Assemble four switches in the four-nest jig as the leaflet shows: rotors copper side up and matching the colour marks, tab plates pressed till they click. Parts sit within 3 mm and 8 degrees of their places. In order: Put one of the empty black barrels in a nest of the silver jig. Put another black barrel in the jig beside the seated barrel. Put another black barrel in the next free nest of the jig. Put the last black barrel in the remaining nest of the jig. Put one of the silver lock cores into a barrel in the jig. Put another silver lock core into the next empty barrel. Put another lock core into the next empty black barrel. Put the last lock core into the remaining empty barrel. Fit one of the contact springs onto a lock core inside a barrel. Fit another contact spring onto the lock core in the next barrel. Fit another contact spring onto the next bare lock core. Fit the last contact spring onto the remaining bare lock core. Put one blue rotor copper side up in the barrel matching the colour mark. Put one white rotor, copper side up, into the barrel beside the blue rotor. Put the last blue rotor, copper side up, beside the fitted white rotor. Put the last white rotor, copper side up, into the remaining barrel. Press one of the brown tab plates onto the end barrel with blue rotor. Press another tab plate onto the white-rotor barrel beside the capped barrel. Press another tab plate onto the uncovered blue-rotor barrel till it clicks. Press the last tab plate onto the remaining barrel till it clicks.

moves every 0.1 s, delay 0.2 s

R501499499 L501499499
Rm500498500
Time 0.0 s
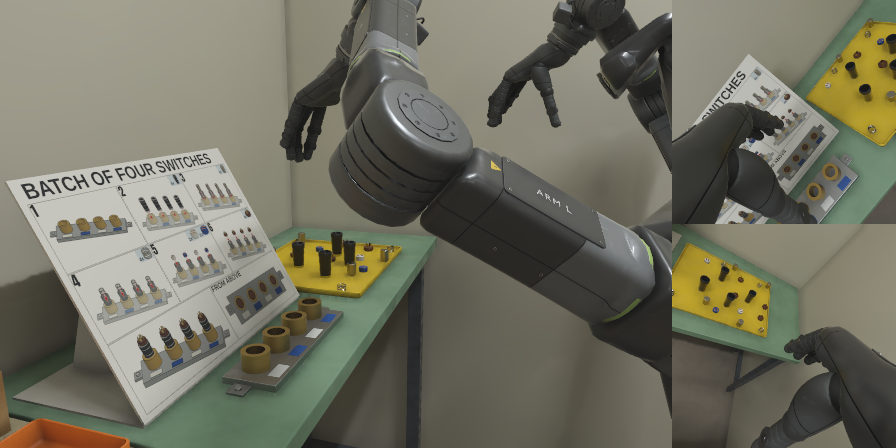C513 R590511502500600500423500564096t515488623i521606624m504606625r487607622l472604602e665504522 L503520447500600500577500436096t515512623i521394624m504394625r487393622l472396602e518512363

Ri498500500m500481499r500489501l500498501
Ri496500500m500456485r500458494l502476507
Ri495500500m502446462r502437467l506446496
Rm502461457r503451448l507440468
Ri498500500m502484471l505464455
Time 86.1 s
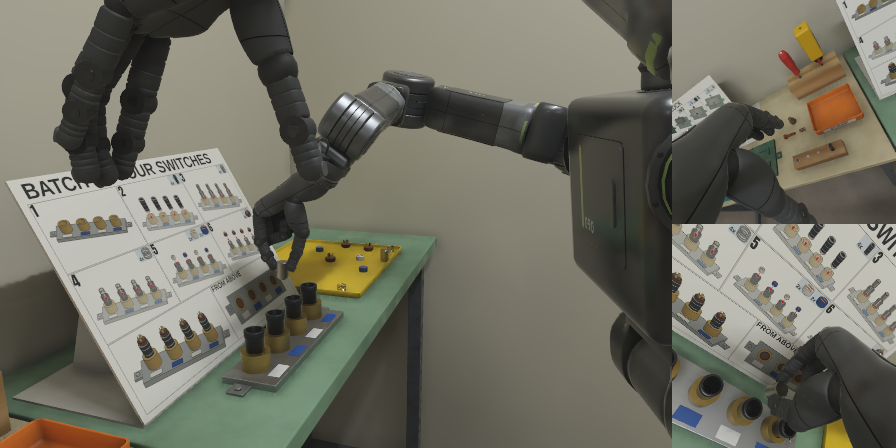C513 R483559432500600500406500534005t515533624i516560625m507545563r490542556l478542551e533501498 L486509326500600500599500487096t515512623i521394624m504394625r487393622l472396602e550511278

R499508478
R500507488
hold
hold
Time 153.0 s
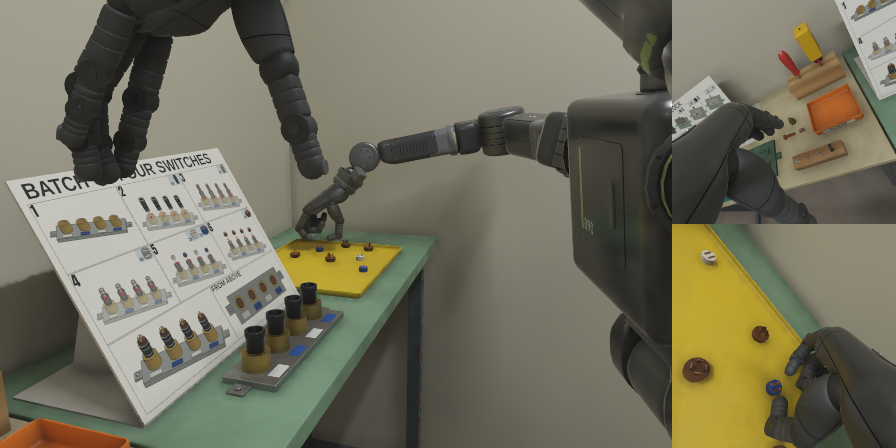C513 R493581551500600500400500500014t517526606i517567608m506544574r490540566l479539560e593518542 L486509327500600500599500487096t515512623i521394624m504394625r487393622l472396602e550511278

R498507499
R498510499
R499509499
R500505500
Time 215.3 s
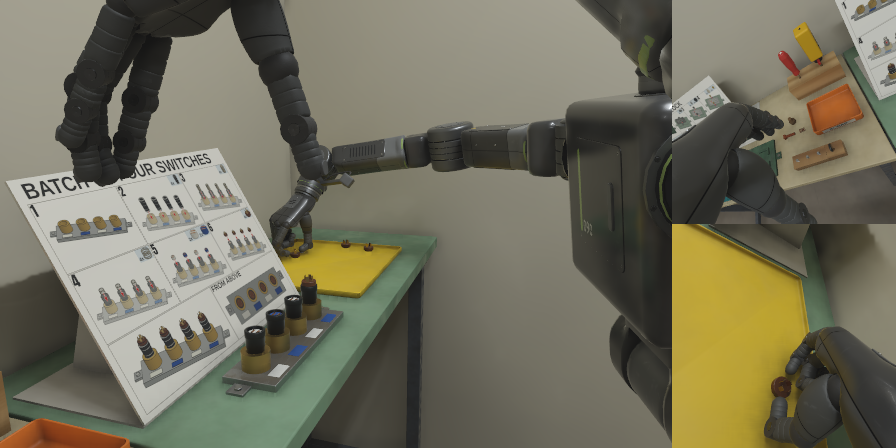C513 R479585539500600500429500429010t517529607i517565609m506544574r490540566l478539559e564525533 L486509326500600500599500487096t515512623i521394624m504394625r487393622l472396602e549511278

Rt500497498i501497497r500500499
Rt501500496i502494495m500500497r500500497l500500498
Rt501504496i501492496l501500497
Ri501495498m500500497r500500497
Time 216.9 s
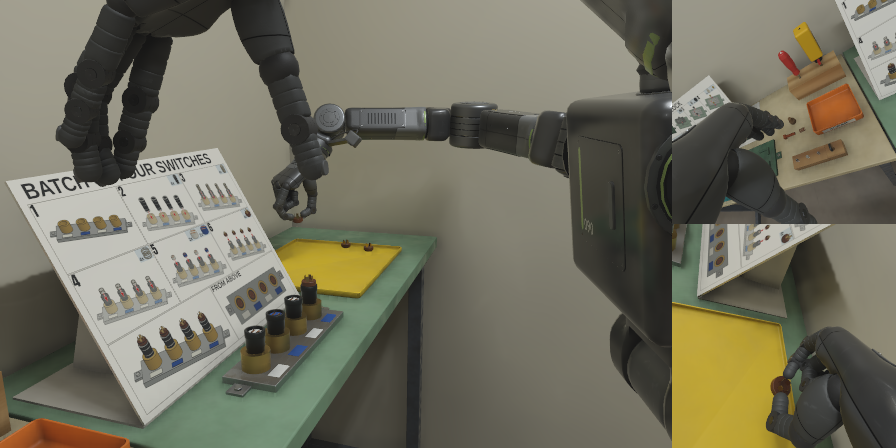C513 R483561519500600501420500440009t518530607i518562608m506545563r490542556l478542551e578514538 L486509326500600500599500487096t515512623i521394624m504394625r487393622l472396602e550511278

R511498442500509500500
R510500441500509500500
R508499442499509500500
R507499442499509500500e482488493
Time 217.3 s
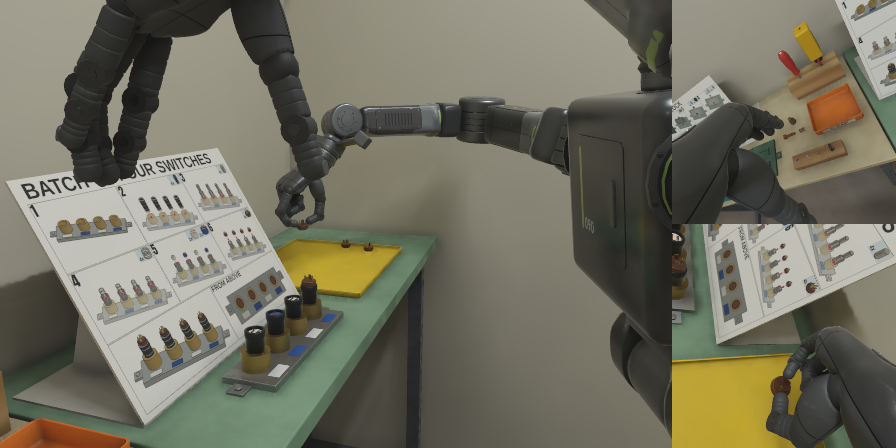C513 R487560497500600501414500450009t518530607i518562608m506545563r490543556l478542551e579511538 L486509326500600500599500487096t515512623i521394624m504394625r487393622l472396602e550511278

R505499442499510500500
R504499442499509500500
R502498442499509500500
R501499442500508500500
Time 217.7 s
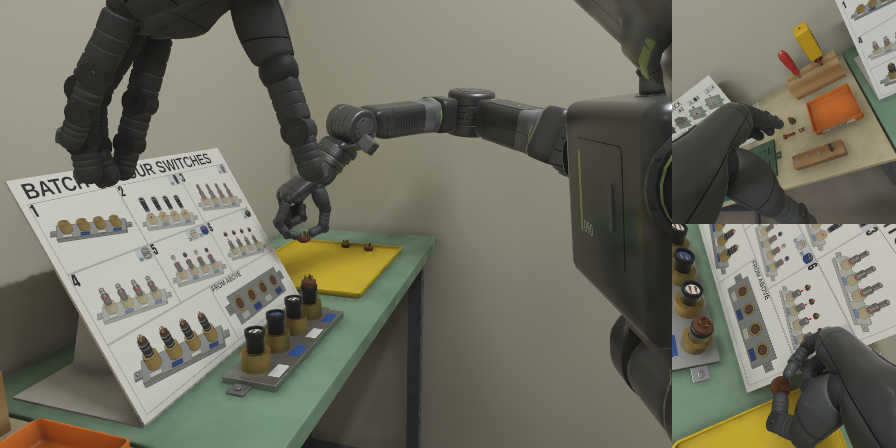C513 R488560473500600500408500461009t518530607i518562608m506545563r490543556l478542551e570506534 L486509326500600500599500487096t515512623i521394624m504394625r487393622l472396602e549511278

R500501442500508500500e458485471
R499503443500507500500e457485466
R498506448499507500500
R499512457499505500500
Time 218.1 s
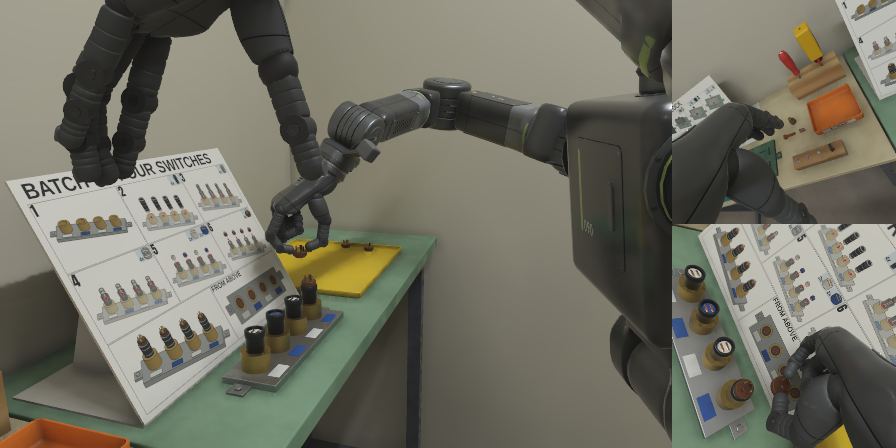C513 R488561450500600500404500470009t518530607i518562608m506545563r490543556l478542551e554501524 L486509326500600500599500487096t515512623i521394624m504394625r487393622l472396602e549511278

R499515470499504500500
R500516483
R501512494500501501500
R502507499
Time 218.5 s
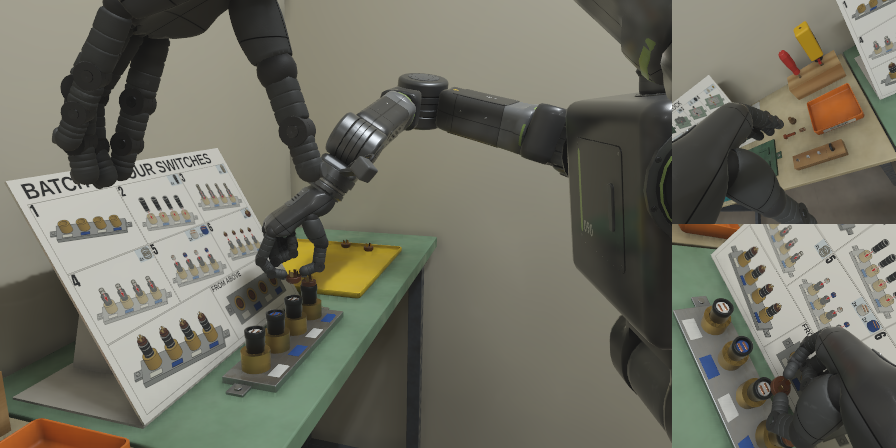C513 R487567437500600500403500476009t518530607i518562608m506545563r490543556l478542551e544502514 L486509326500600500599500487096t515512623i521394624m504394625r487393622l472396602e549511278

hold
hold
hold
hold
hold
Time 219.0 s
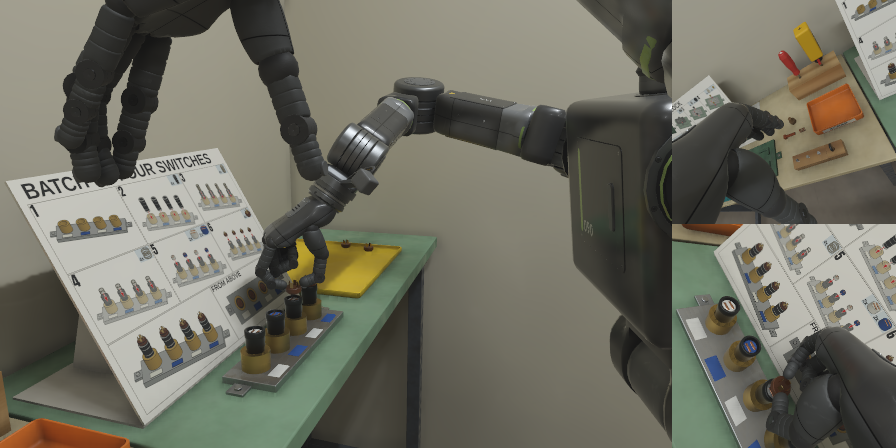C513 R487569436500600500403500476009t518530607i518562608m506545563r490543556l478542551e543503514 L486509326500600500599500487096t515512623i521394624m504394625r487393622l472396602e549511278

R501499502
hold
R501499502
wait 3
R501500501
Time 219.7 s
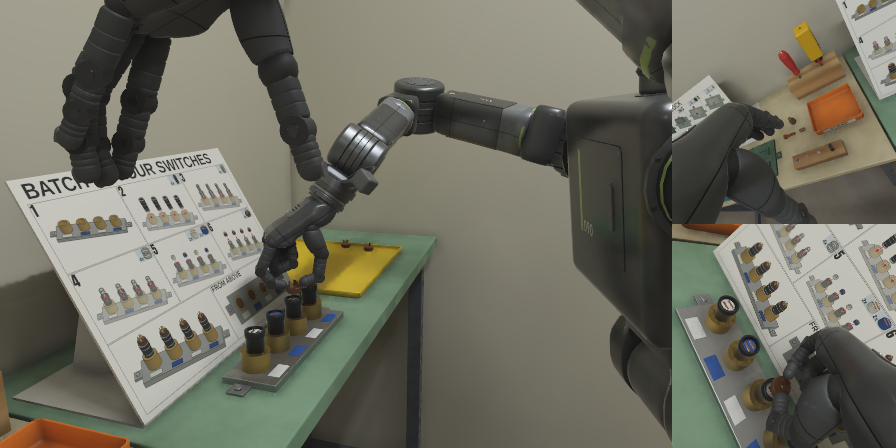C513 R487569437500600500403500476009t518530607i518562608m506545563r490543556l478542551e543503514 L486509326500600500599500487096t515512623i521394624m504394625r487393622l472396602e549511278

R501502501
R501503501
R501504501
R501504500
R501504500
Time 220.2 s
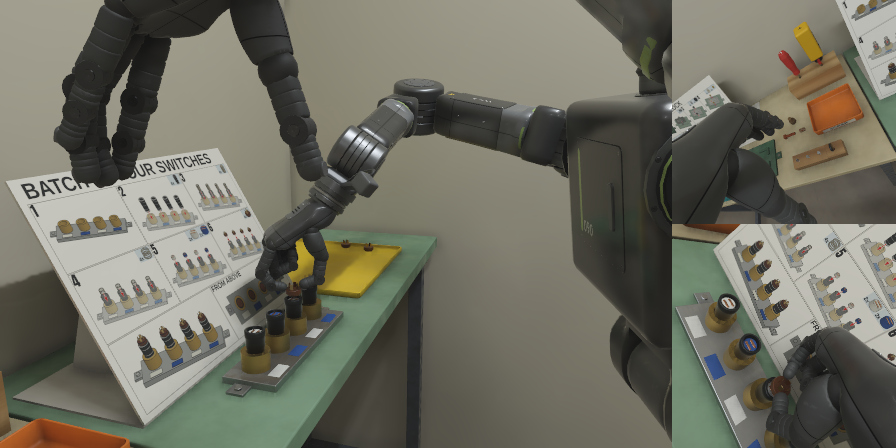C513 R487570437500600500403500476009t518530607i518562608m506545563r490543556l478542551e543504514 L486509326500600500599500487096t515512623i521394624m504394625r487393622l472396602e549511278

R501504501
R501504501
R501506501
R501508501
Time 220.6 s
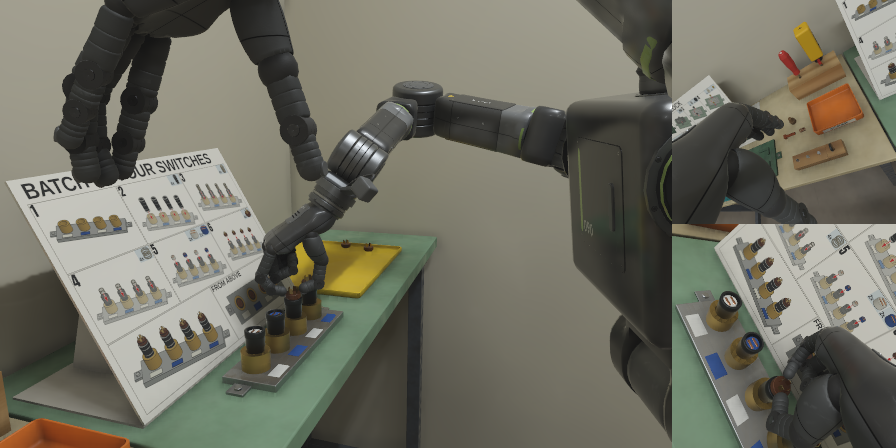C513 R487571437499600500403499476009t518530606i518563608m506545563r490543556l478542551e543505514 L486509326500600500599500487096t515512623i521394624m504394625r487393622l472396602e549511278

R502510501
R502511501
R502511501
hold
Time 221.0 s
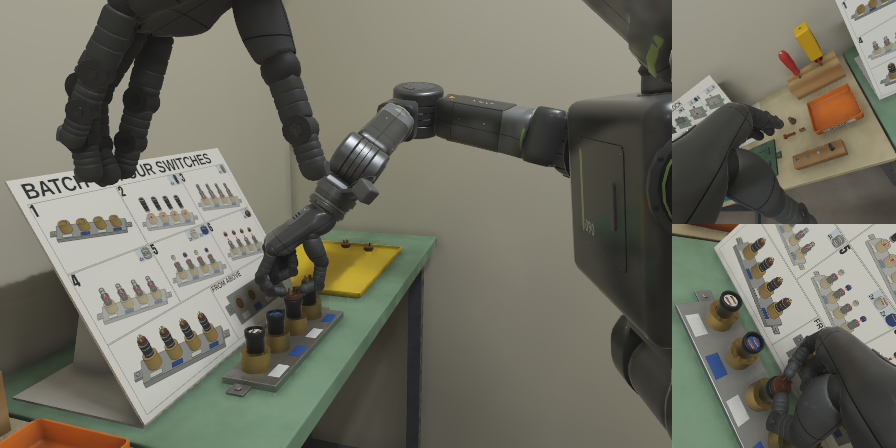C513 R487572437499600500403498476009t518530606i518563607m506545563r490543556l478542551e542506514 L486509326500600500599500487096t515512623i521394624m504394625r487393622l472396602e549511278

R502509502
R501506502
R501503501e499497498
R501501501
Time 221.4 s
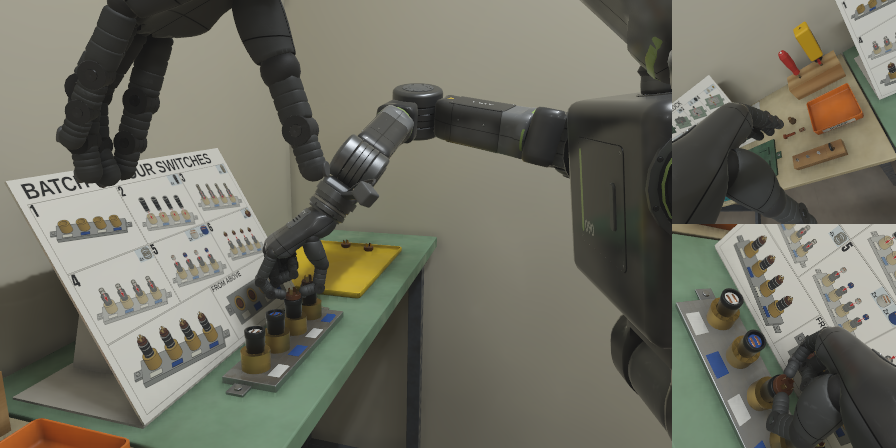C513 R487573437499600500403499476009t518530606i518563607m506545563r490543556l478542551e542506514 L486509326500600500599500487096t515512623i521394624m504394625r487393622l472396602e549511278

R502499501
R501497501
R501497501
hold
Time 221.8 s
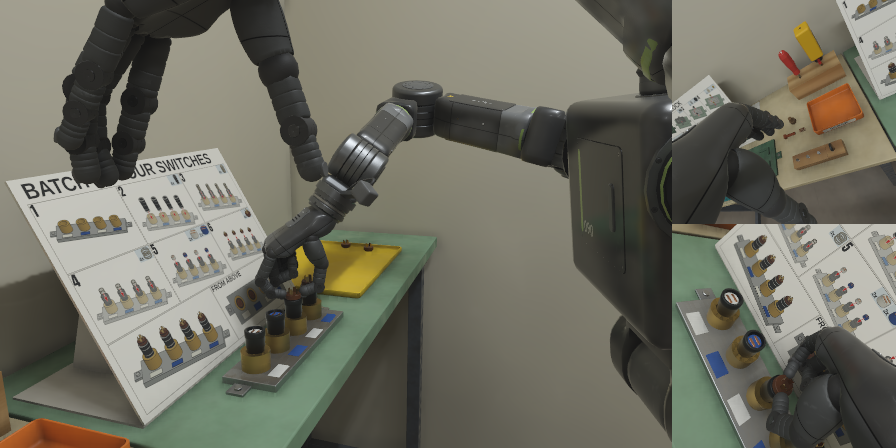C513 R487572437500600500403500476009t518530606i518563608m506545563r490543556l478542551e542505514 L486509326500600500599500487096t515512623i521394624m504394625r487393622l472396602e549511278

hold
hold
hold
Rt500504498i501493497
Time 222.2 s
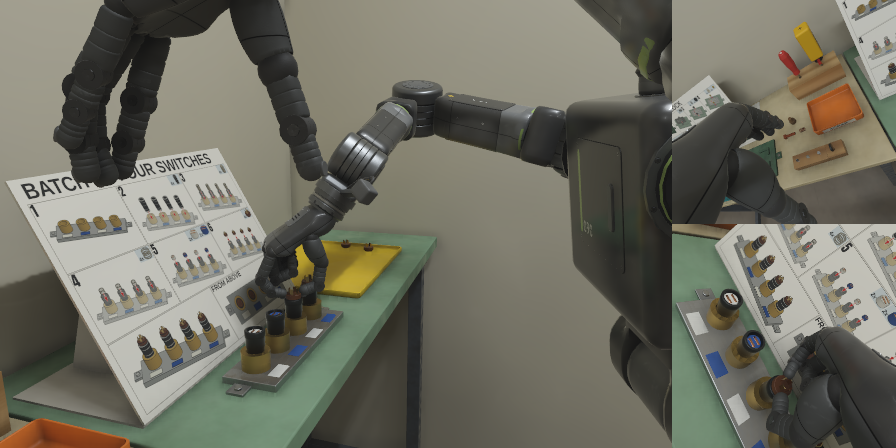C513 R487572437500600500403500476009t518530607i518563608m506545563r490543556l478542551e542505514 L486509326500600500599500487096t515512623i521394624m504394625r487393622l472396602e549511278

Rt500501499i500497499
Rt500499500i500501500
Rt500498500
Rt500498500i500502500
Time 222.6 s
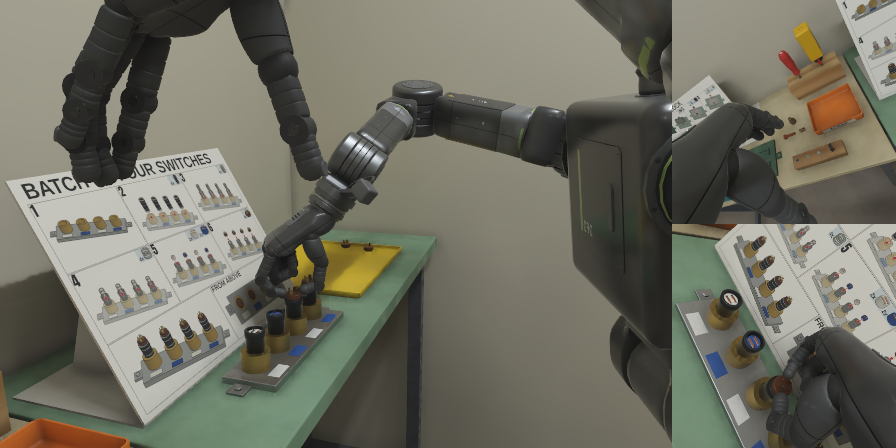C513 R487572437500600500403500476009t518530607i518563608m506545563r490543556l478542551e542505514 L486509326500600500599500487096t515512623i521394624m504394625r487393622l472396602e549511278

Rt500497500i500503500
Rt499495500i499506500m500500502r500499501l500499501
Rt499497500m500499506l500500503
Rm500498507r500498506l501498505
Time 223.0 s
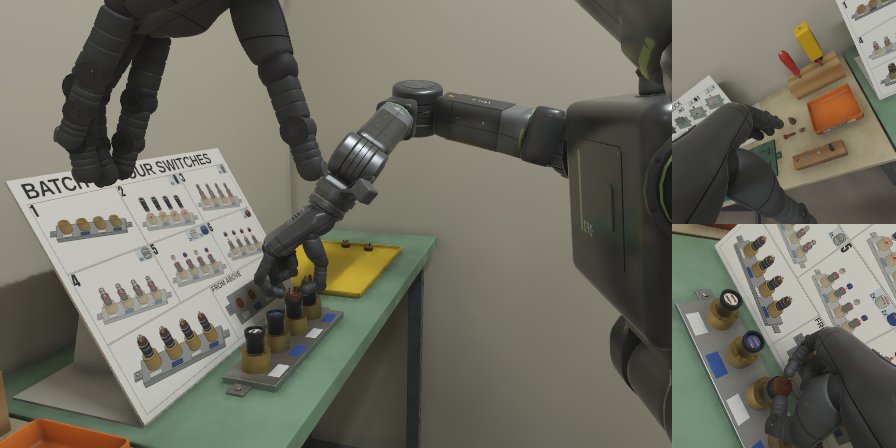C513 R487572437500600500403500476015t517526607i517567608m506545563r490543556l478542551e542505514 L486509326500600500599500487096t515512623i521394624m504394625r487393622l472396602e549511278

Rm500499507r500499504l500499503
R501497501m500500505r500498506l501498504
R501491501m500500504r500499505
R502484502m500500502l501499503
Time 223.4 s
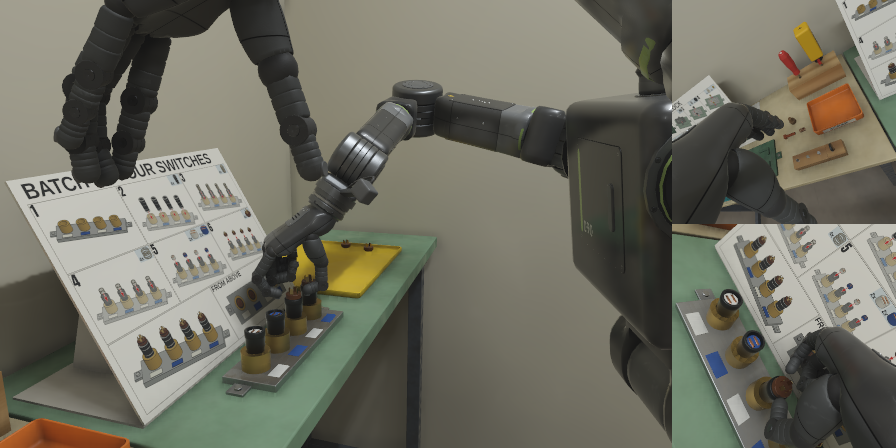C513 R487572437500600500403500476017t517524607i517570608m506543572r490541562l478540556e543505514 L486509326500600500599500487096t515512623i521394624m504394625r487393622l472396602e549511278

R504480508500501500500
R506479518500502500500r500500501
R510482532500503500500
R513486543500503500500e532497529
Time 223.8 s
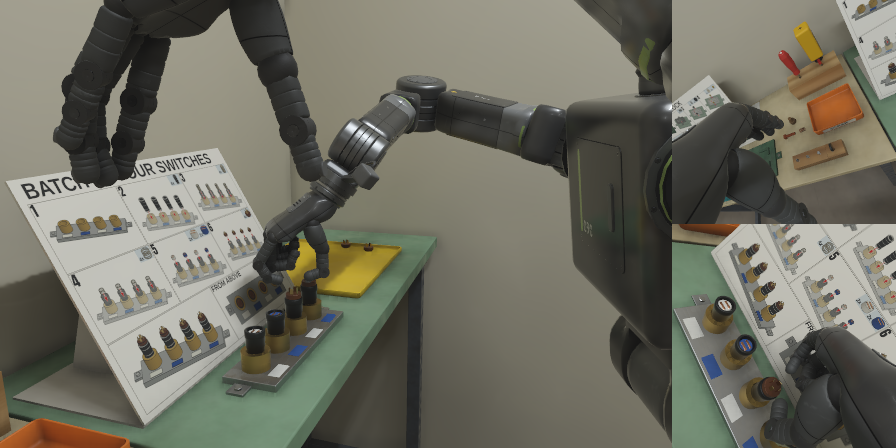C513 R488565440500600500403500477017t517524607i517570608m506543574r490540565l479539559e546502516 L486509326500600500599500487096t515512623i521394624m504394625r487393622l472396602e549511278

R516491551500504500500e541499532
R517494554500505500500
R518498555500505499500
R516498555500505499500
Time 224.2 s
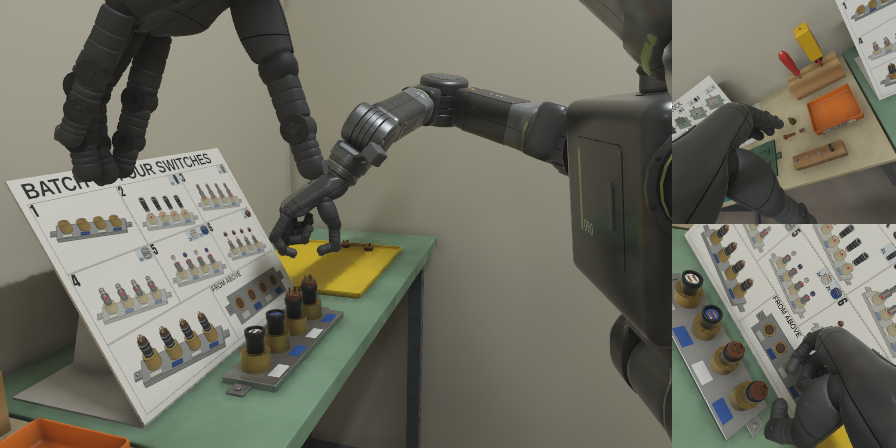C513 R494561458499600500401499483017t517524607i517570608m506543574r490540566l479539559e561502529 L486509326500600500599500487096t515512623i521394624m504394625r487393622l472396602e550511278

R516499556500506500500
R517499556500506500500
R518499556500506500500
R517499556501506500500
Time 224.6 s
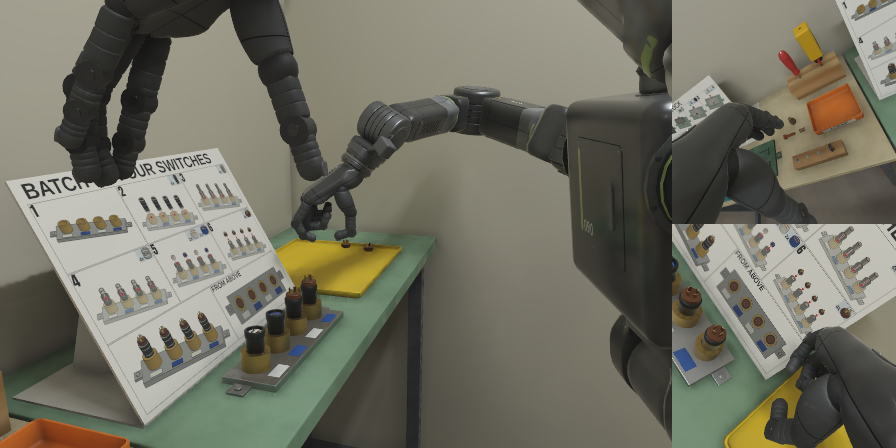C513 R500561480499600500400499490017t517524607i517570608m506543574r490540566l479539559e581508539 L486509326500600500599500487096t515512623i521394624m504394625r487393622l472396602e550511278

R517499555501506500500
R517499556500506499500
R517499555500506499500
R516500556500506500500
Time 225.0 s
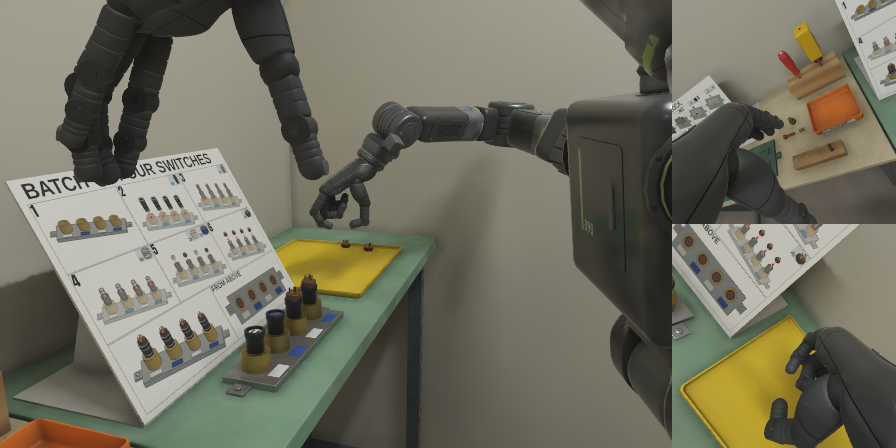C513 R507561502500600500400500498017t517524607i517570608m506543574r490540566l479539559e600516542 L486509326500600500599500487096t515512623i521394624m504394625r487393622l472396602e550511278

R516500555500506500500
R516501555500506500500
R516503554501506500500e525513495
R516508554501506500500e522513495
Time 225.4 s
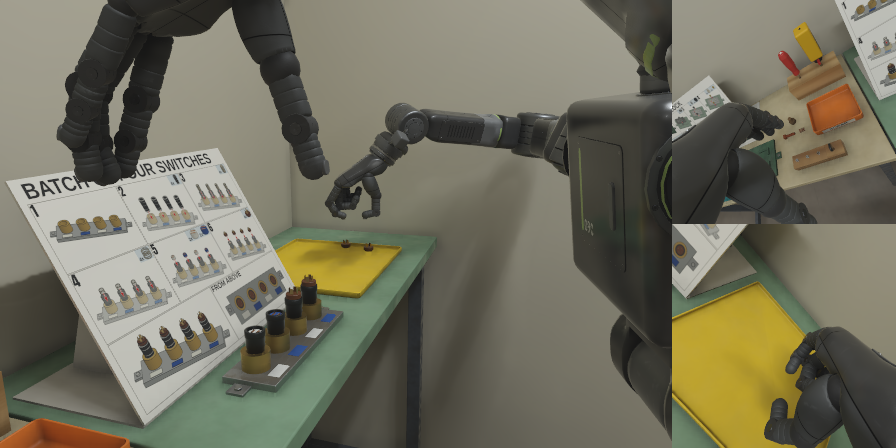C513 R514561524500600499400500507017t517524607i517570608m506543574r490540566l479539559e614521542 L486509326500600500599500487096t515512623i521394624m504394625r487393622l472396602e550511278

R515516550500505500500e518511496
R513523545500504500500e515509496
R511532534500504499500
R507534524501503500500
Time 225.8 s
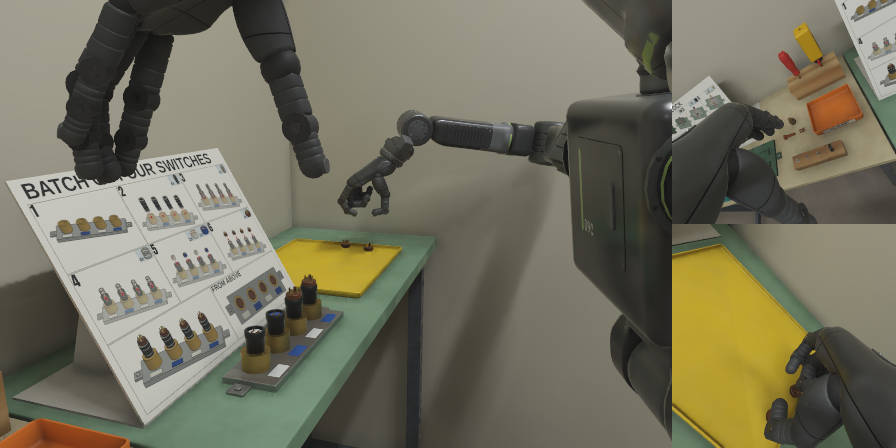C513 R520567544500600499401500514017t517524607i517570608m506543574r490540566l479539559e622526540 L486509327500600500599500487096t515512623i521394624m504394625r487393622l472396602e549511278

R504531513501502500500
R501523505
R500512501
R500504499
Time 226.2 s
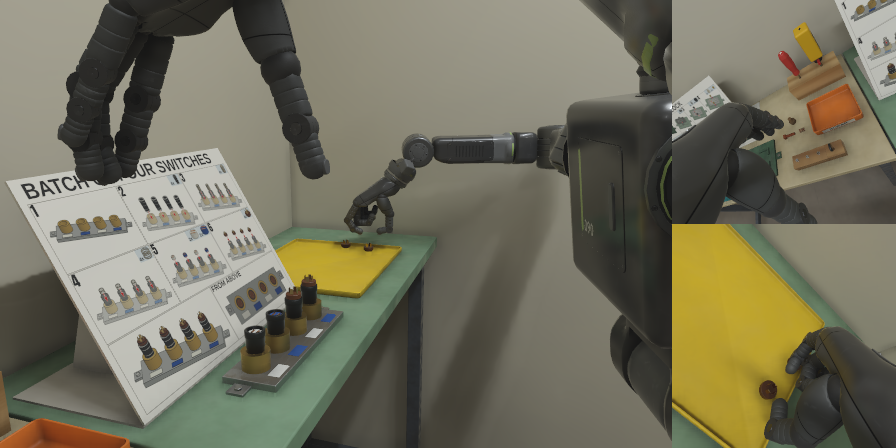C513 R522579551500600500401500517017t517524607i517570608m506543574r490540566l479539559e623526540 L486509327500600500599500487096t515512623i521394624m504394625r487393622l472396602e549511278

hold
hold
hold
hold
hold
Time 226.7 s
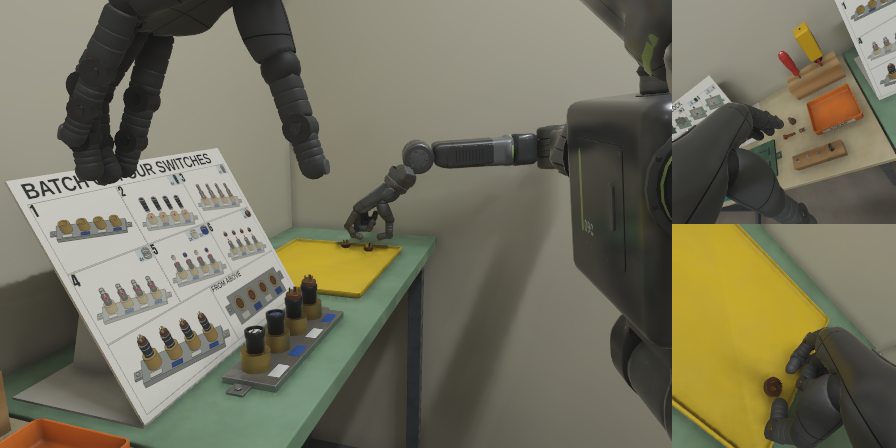C513 R522580551500600500401500517017t517524607i517570608m506543574r490540566l479539559e623526540 L486509327500600500599500487096t515512623i521394624m504394625r487393622l472396602e549511278

R499499498
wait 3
R498504500
R497509500
R497512500
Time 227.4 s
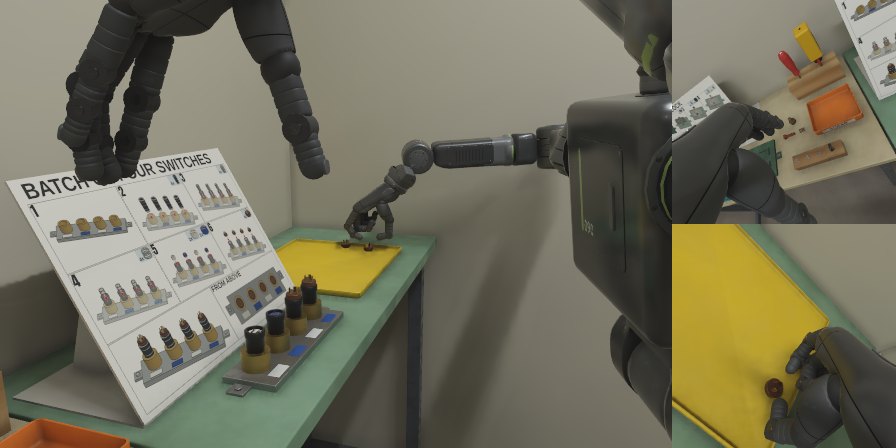C513 R522580551500600500401500517017t517524607i517570608m506543574r490540566l479539559e623526540 L486509327500600500599500487096t515512623i521394624m504394625r487393622l472396602e549511278

R499510500
R500506500
hold
hold
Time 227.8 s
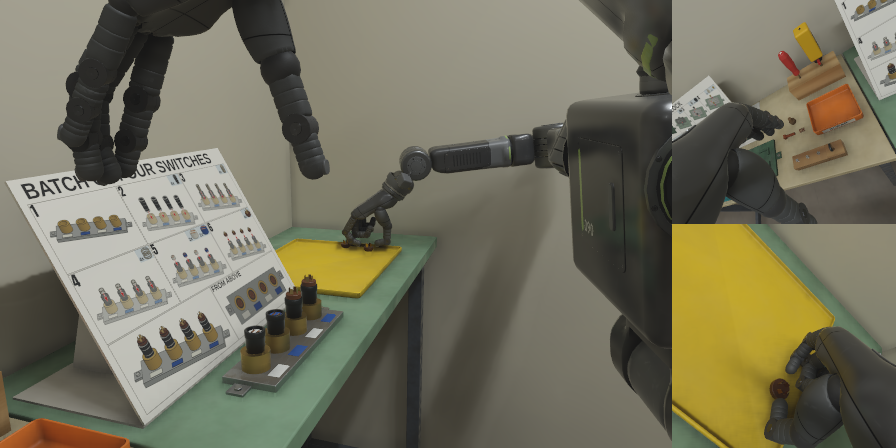C513 R521585551500600500401500517017t517524607i517570608m506543574r490540566l479539559e622526540 L486509327500600500599500487096t515512623i521394624m504394625r487393622l472396602e549511278

hold
Rt501506500i501494500
Rt501511500i502488500
Rt501511500
Rt500506500i500497499
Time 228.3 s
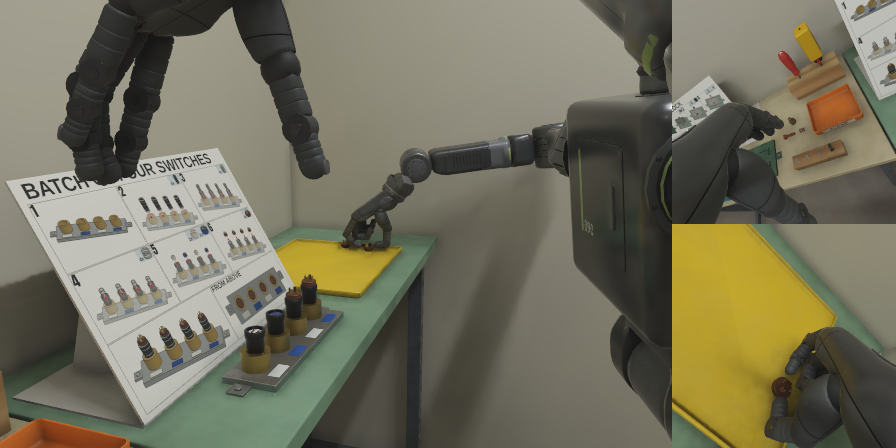C513 R521585551500600500401500517009t517530607i518564609m506543574r490540566l479539559e622526540 L486509327500600500599500487096t515512623i521394624m504394625r487393622l472396602e549511278

Rt500498498i500497497
Rt500501496i501493495m500500497r500500497l500501498
Rt501504495i502491495l501500497
Rt501506497i501494497m500500497r500500497l501501497
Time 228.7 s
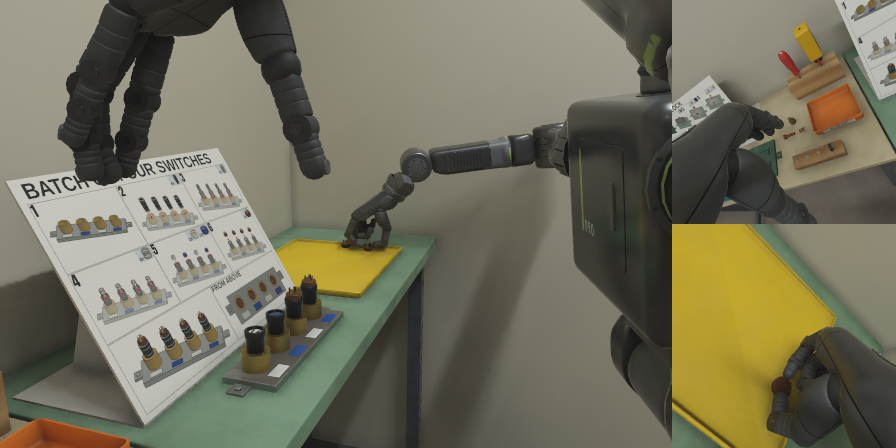C513 R521585551500600500401500517009t517529607i518562608m506543573r490540565l479539559e622526540 L486509327500600500599500487096t515512623i521394624m504394625r487393622l472396602e549511278

R500496499t500507497i501491497m500500497r500500497l501501497
R500490499m500500497
R500481498m500500497r500500497l500500498
R499471496
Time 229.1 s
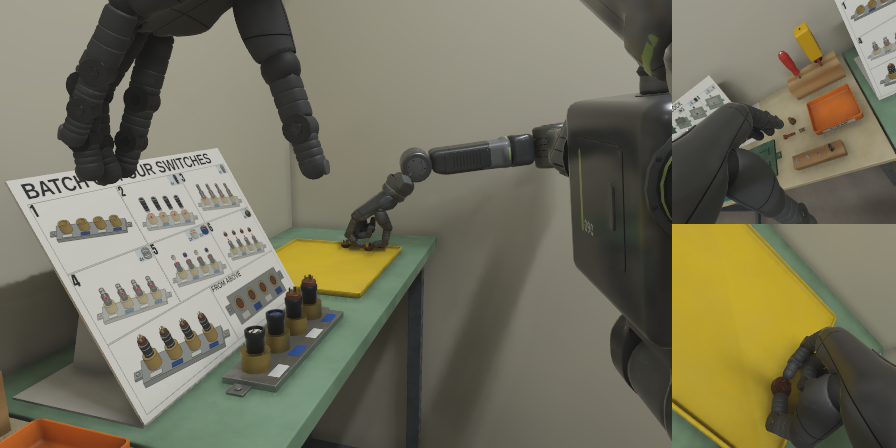C513 R521584551500600500401500517008t518530607i518562609m506543569r490540561l479540555e622526540 L486509327500600500599500487096t515512623i521394624m504394625r487393622l472396602e549511278

R497462489500499500500i502491495m500500497r500501497l500500498
R494457479500498500500e494501500
R490459466500497500500
R487468456500497500500t500507496m500501498r500501499l500501499
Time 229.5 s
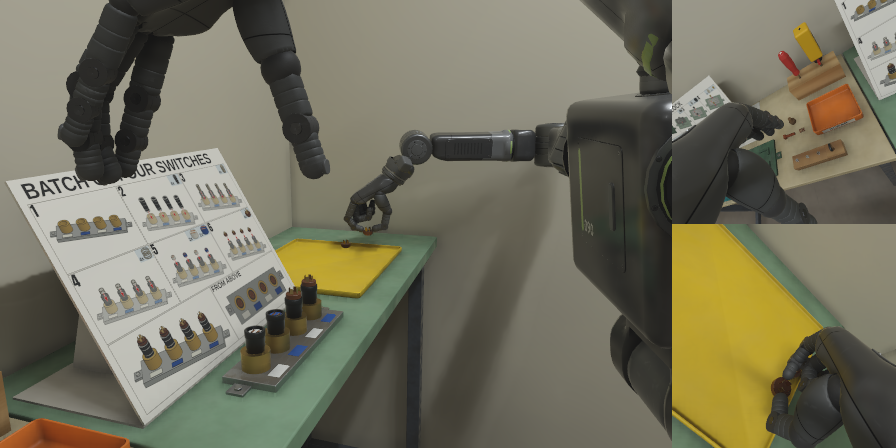C513 R520571547500600500401500516008t518529607i518562609m507543565r490541558l479540553e622526540 L486509327500600500599500487096t515512623i521394624m504394625r487393622l472396602e549511278

R485479448500497499500
R484487445500497499500
R483493443500497500500m500501499r500501499l500501499
R483497443500496500500
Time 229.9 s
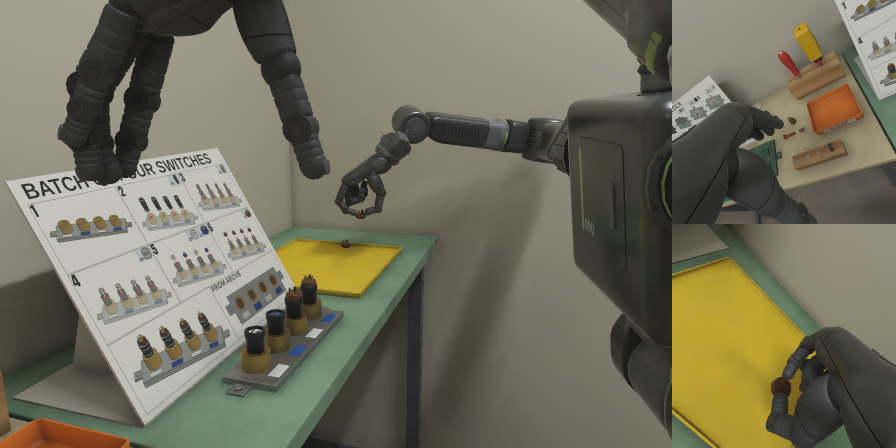C513 R514561528500600500401500512009t518530607i518562609m507544563r490542557l478541552e614522542 L486509326500600500599500487096t515512623i521394624m504394625r487393622l472396602e550511278

R484499443499496500500
R484499443499496500500
R484499442499497500500e457479496 Le500500499
R483499442500496500500e452478492
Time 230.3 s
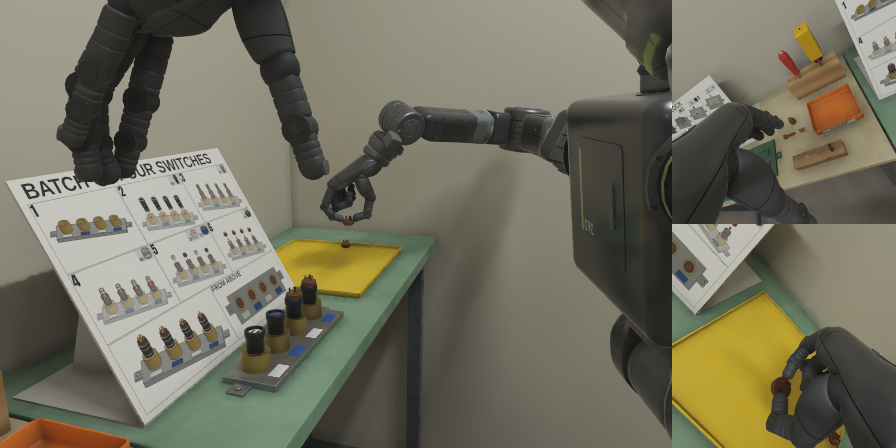C513 R507560505500600500400500507009t518530607i518562609m506545563r490542556l478542551e600516542 L486509326500600500599500487096t515512623i521394624m504394625r487393622l472396602e550511278

R483499443500496501500e450478488
R484500443500496500500e448481484
R484498443500497500500e448479480
R484499443500497500500
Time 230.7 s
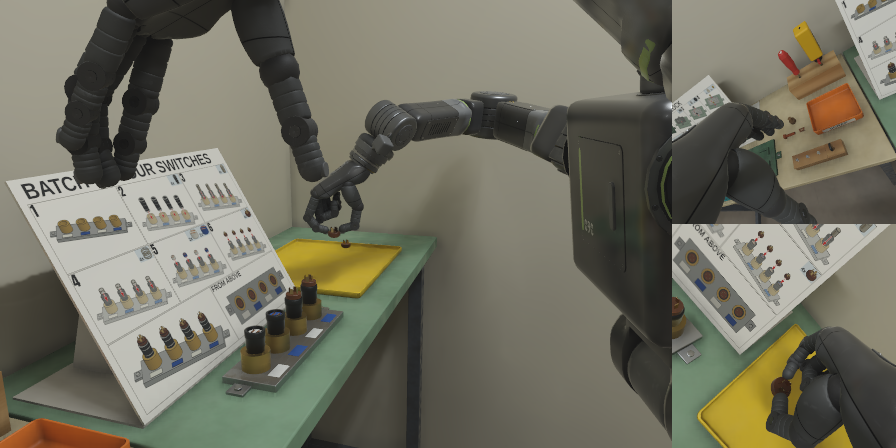C513 R500560482500600500400500502009t518530607i518562609m506545563r490542556l478542551e580507538 L486509326500600500599500487096t515512623i521394624m504394625r487393622l472396602e549511278

R484499443500496501500
R484499443499496501500
R485499444499497500500e454488465
R485500443499497500500e455488460
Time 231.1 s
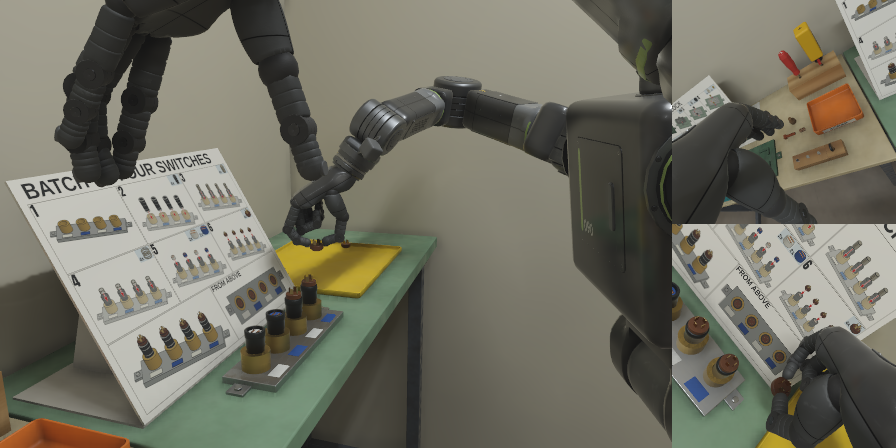C513 R493560460500600500400500497009t518530607i518562609m506545563r490542556l478542551e560501527 L486509326500600500599500487096t515512623i521394624m504394625r487393622l472396602e549511278

R484501443500497501500
R485503444500497501500
R486507449
R488511456499498500500e472505462
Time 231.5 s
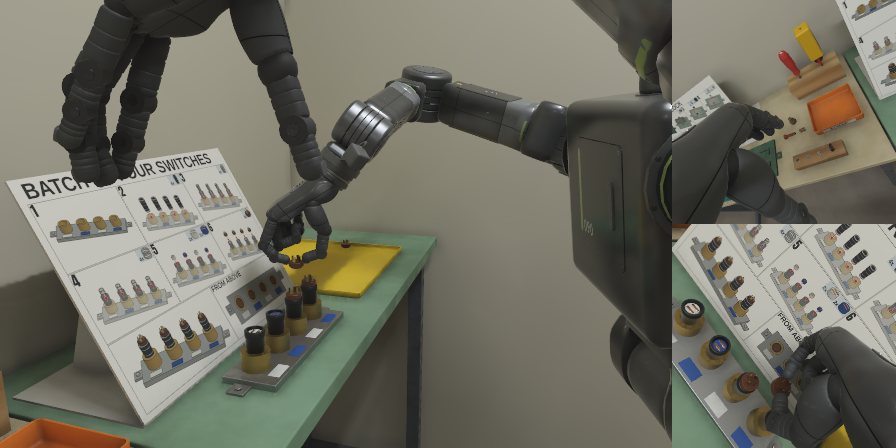C513 R486561437500600500400500493009t518530607i518562609m506545563r490542556l478542551e542498511 L486509326500600500599500487096t515512623i521394624m504394625r487393622l472396602e549511278

R492515468e480505470
R495515481e487508481
R499512492500500501500e493507491
R500506499
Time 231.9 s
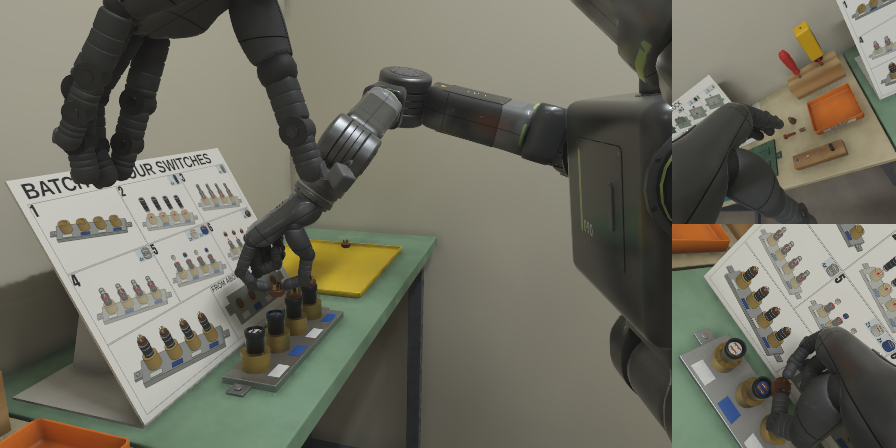C513 R482567423501600500400501491009t518530607i518562609m506545563r490542556l478542551e533500499 L486509326500600500599500487096t515512623i521394624m504394625r487393622l472396602e549511278

hold
hold
hold
hold
hold
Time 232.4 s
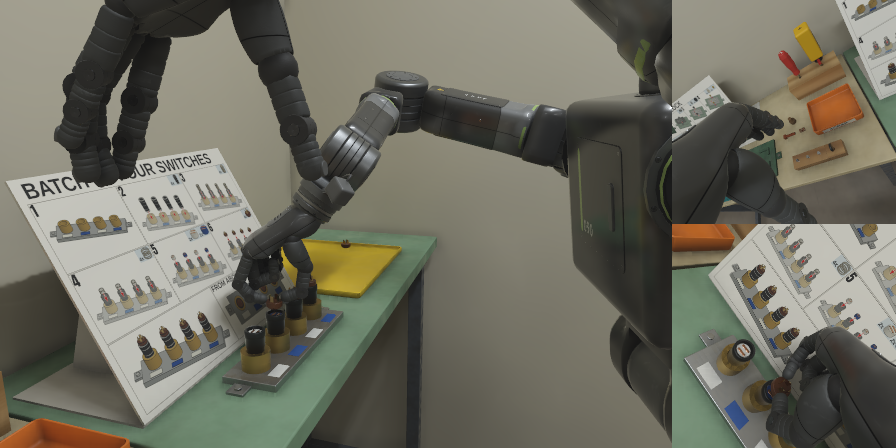C513 R481569422500600500400500491009t518530607i518562609m506545563r490542556l478542551e532501498 L486509326500600500599500487096t515512623i521394624m504394625r487393622l472396602e549511278

R502499501
R502499502
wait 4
R501500500500497500500
R501501500500495500500
